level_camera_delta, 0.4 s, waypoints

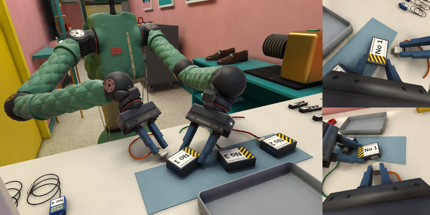R -24 313 428, 53 63 -57, -75 2 -67, 21. L 62 322 406, -51 73 -45, -66 1 75, 50. Camera 343, -2 42 91, 100 5 0

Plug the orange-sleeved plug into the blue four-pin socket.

R490473506528499493479 L497475508488504500490
